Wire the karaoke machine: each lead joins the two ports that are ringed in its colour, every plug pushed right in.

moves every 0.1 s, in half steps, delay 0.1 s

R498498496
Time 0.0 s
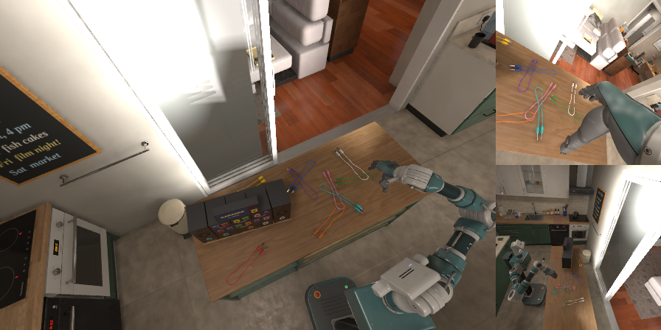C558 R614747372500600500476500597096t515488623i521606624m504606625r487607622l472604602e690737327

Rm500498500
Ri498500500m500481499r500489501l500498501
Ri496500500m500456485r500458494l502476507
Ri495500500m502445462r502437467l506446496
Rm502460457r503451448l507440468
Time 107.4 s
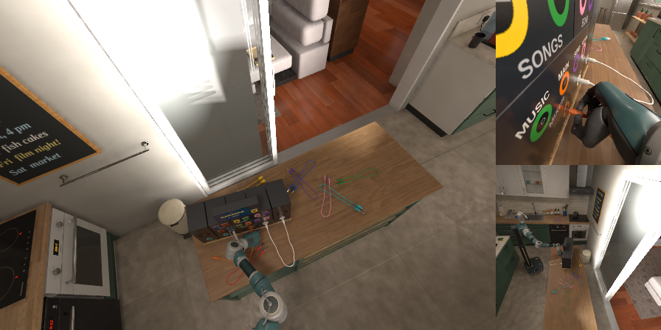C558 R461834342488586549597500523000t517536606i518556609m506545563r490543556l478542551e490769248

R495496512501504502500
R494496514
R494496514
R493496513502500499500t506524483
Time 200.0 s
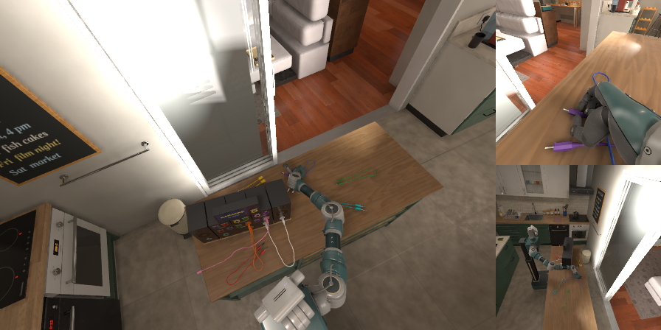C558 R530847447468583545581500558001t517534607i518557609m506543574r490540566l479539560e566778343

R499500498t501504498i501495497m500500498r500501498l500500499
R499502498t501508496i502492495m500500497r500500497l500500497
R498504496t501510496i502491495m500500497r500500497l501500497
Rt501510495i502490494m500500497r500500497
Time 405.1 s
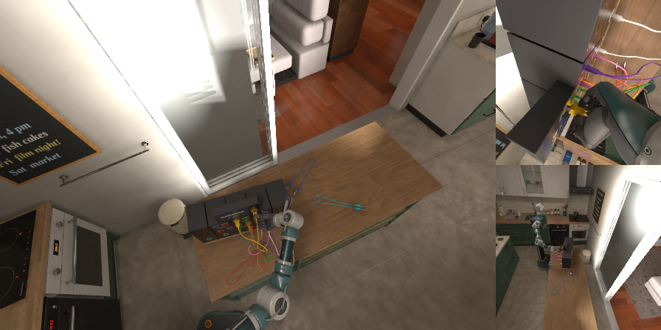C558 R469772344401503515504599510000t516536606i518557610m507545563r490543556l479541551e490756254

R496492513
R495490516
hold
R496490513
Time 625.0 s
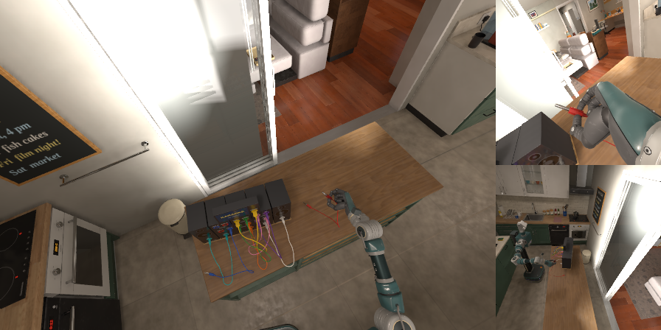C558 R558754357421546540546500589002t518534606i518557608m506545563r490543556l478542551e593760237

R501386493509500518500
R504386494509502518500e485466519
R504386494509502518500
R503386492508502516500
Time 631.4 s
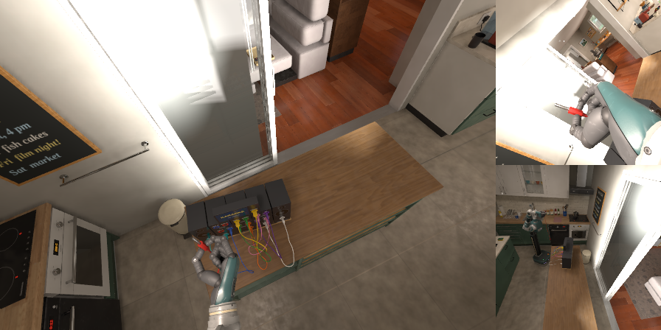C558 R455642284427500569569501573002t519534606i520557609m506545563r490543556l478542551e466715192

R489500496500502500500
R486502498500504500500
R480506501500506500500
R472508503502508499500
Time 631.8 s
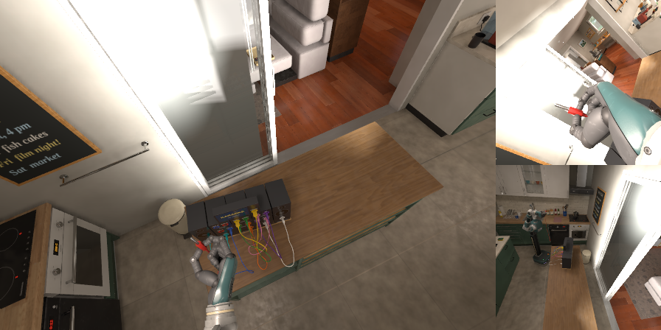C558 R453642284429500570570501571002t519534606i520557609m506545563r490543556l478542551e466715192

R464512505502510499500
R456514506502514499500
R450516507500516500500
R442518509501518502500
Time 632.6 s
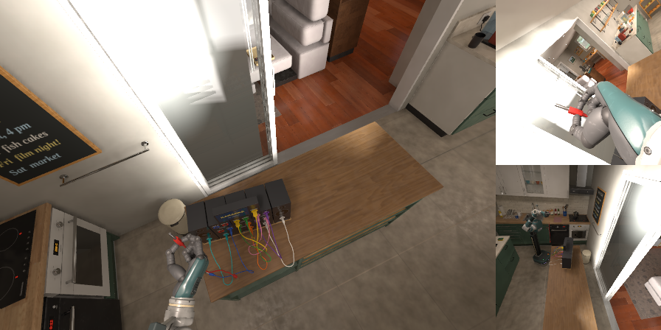C558 R434650290447498585585500553002t519534606i520557609m506545563r490543556l478542551e467716191

R410540530503522501500
R409542532502522499500
R408542535500520500500e451478536
R412542533501518502500e445478537
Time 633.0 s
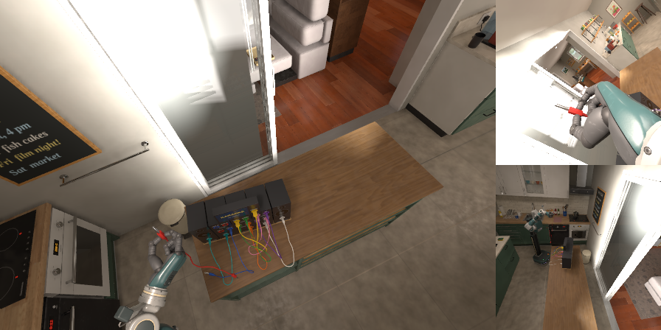C558 R417659297460497592592500540002t519534606i520557609m506545563r490543556l478542551e460713197

R417540531503516501500
R426538531502514499500
R434536529500512500500
R440534528500510500500
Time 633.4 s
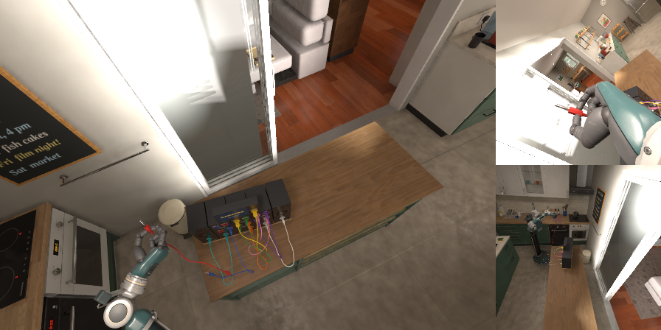C558 R401667304471496595596499529002t519534606i520557609m506545563r490543556l478542551e448709205

R448530526500506500500
R456526524500504500500
R465522520
R470520515
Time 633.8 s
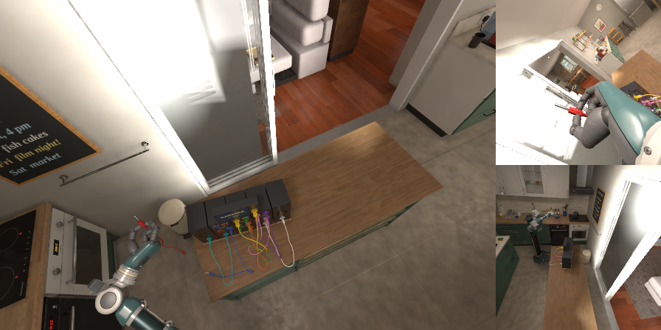C558 R392673310475496597597500525002t519534606i520557609m506545563r490543556l478542551e439709211

R475516513
R480510510
R485506505
R490504503
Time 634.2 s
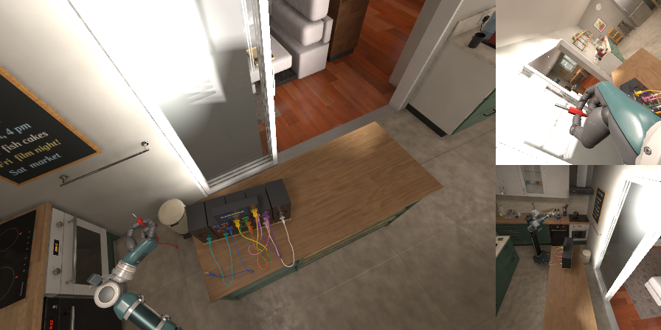C558 R388676313475496597597500525002t519534606i520557609m506545563r490543556l478542551e435710214

hold
hold
hold
hold
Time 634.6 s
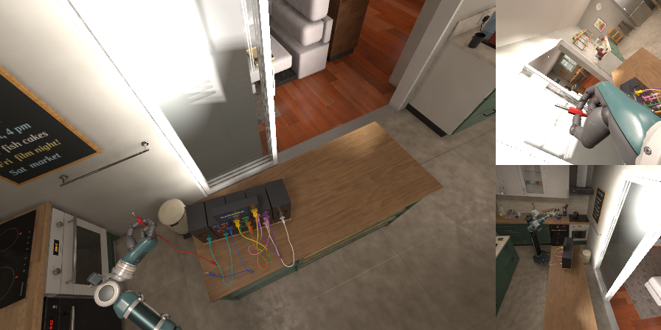C558 R387677313475496597597500525002t519534606i520557609m506545563r490543556l478542551e435710215

hold
R496500496
hold
R498500496
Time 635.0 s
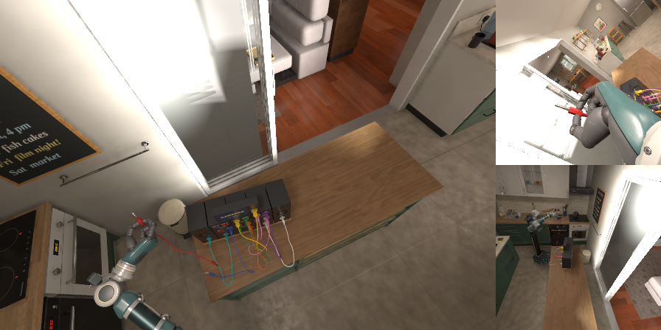C558 R387677313475496597597500525002t519534606i520557609m506545563r490543556l478542551e435710215

hold
hold
hold
hold
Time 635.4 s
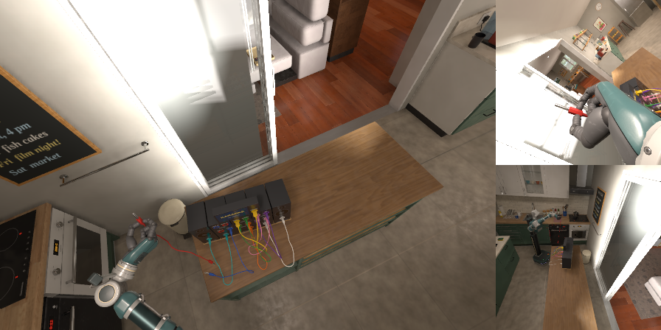C558 R387677313475496597597500525002t519534606i520557609m506545563r490543556l478542551e435710214

Rt502507497
hold
hold
hold
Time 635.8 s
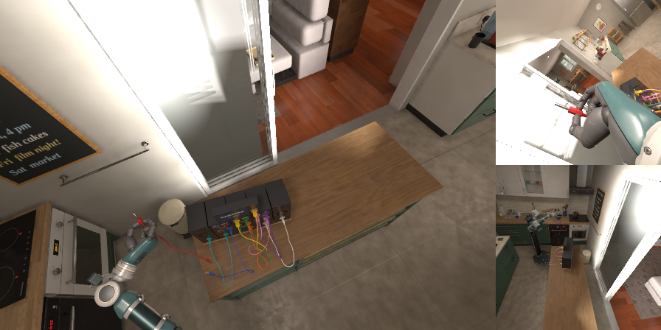C558 R387677313475496597597500525002t519534606i520557608m506545563r490543556l478542551e435710214

hold
hold
hold
hold
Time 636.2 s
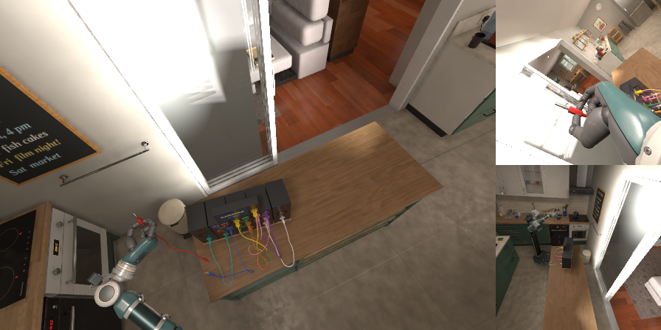C558 R387677313475496597597500525002t520534606i520557608m506545563r490543556l478542551e435710215

hold
hold
hold
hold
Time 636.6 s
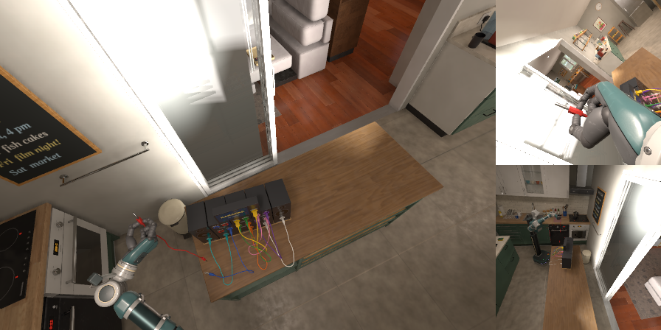C558 R387677313475496597597500525002t520534606i520557608m506545563r490543556l478542551e435710215

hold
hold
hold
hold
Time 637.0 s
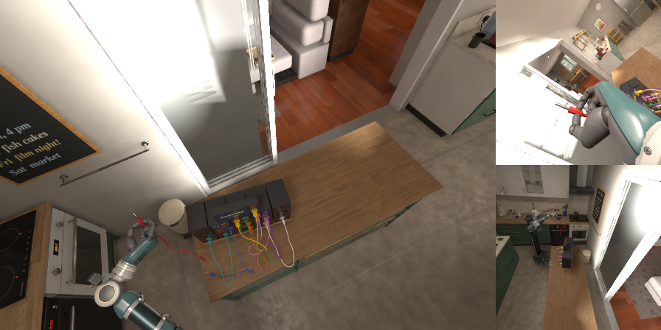C558 R387677313475496597597500525002t520534606i520557608m506545563r490543556l478542551e435710215

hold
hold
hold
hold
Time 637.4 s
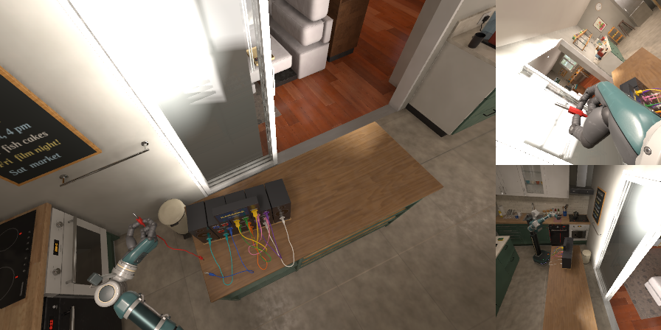C558 R387677313475496597597500525002t520534606i520557608m506545563r490543556l478542551e435710214

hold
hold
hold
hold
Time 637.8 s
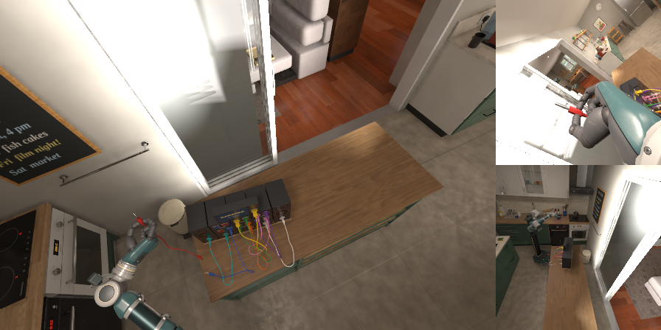C558 R387677313475496597597500525002t520534606i520557608m506545563r490543556l478542551e435710214

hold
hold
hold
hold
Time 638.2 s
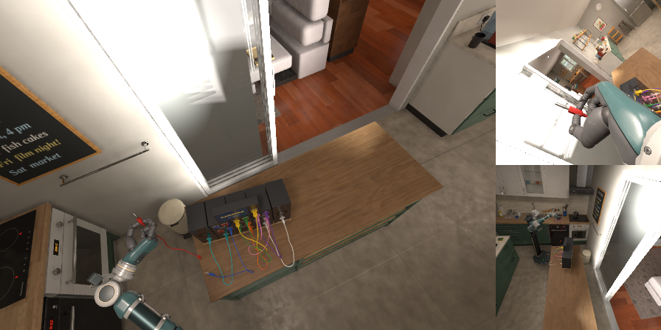C558 R387677313475496597597500525002t520534606i520557608m506545563r490543556l478542551e435710214

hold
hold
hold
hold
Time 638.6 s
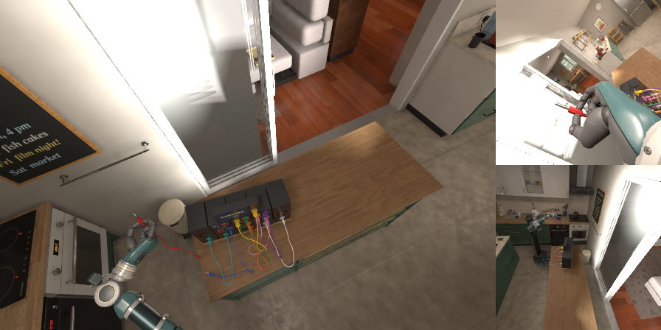C558 R387677313475496597597500525002t520534606i520557608m506545563r490543556l478542551e435710214

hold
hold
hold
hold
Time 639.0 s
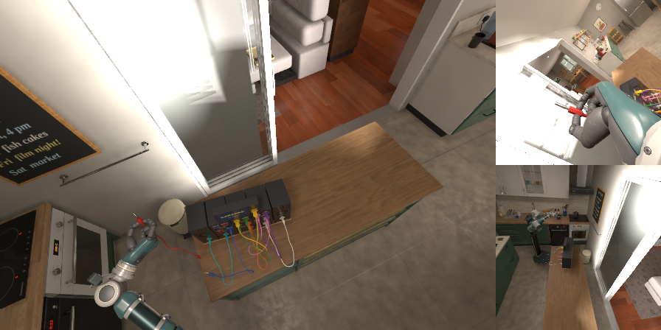C558 R387677313475496597597500525002t520534606i520557608m506545563r490543556l478542551e435710214

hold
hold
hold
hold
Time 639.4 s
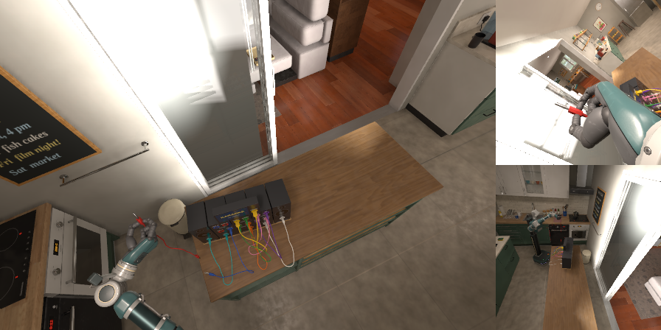C558 R387677313475496597597500525002t520534606i520557608m506545563r490543556l478542551e435710214

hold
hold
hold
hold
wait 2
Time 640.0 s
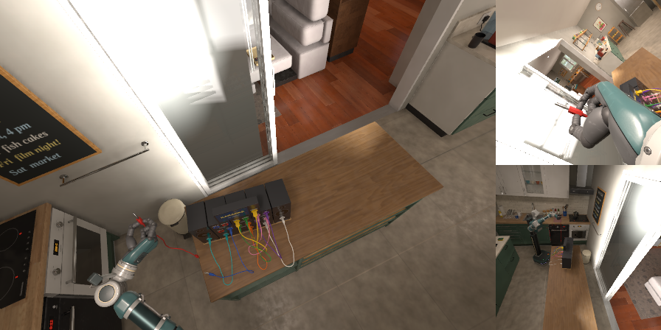C558 R387677313475496597597500525002t520534606i520557608m506545563r490543556l478542551e435710214

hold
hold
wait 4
R496510500497500499500e505496506
R493526504
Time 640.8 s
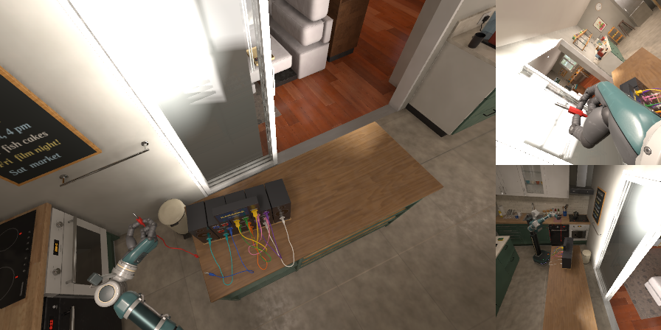C558 R387677313475496597597500525002t520534606i520557608m506545563r490543556l478542551e435710214

R491552509493500499500
R489574514489500496500
R488590517485500496500
R487598518485500496500
